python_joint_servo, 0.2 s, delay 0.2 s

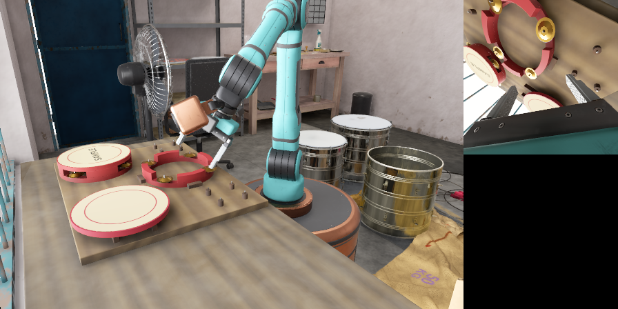R joints -39 0 112 -33 64 14, 596 293 121, 40 -30 -86, -52 71 -49, 98. Camera 931 1053 424, -47 -81 -35, -87 50 0
arm.servo_j([-0.681, -0.004, 1.949, -0.573, 1.121, 0.246])
arm.gripper.move(0.098)

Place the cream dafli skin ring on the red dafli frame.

arm.servo_j([-0.772, 0.081, 1.917, -0.937, 1.109, 0.356])
